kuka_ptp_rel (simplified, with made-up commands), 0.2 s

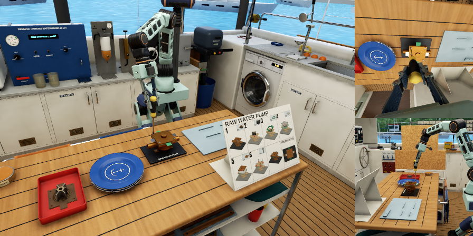R joints 17 20 -29 87 29 68 -71, 500 -281 266, 33 10 -94, -30 95 0, 32. Torso joints 238. Base. Camera 1389 -648 745, -75 43 -50, 47 88 5

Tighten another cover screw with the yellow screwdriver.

PTP_REL {A1 -5.45, A2 -3.04, A3 -2.81, A4 4.49, A5 -3.26, A6 -6.51, A7 17.35}
GRIP(0.3)
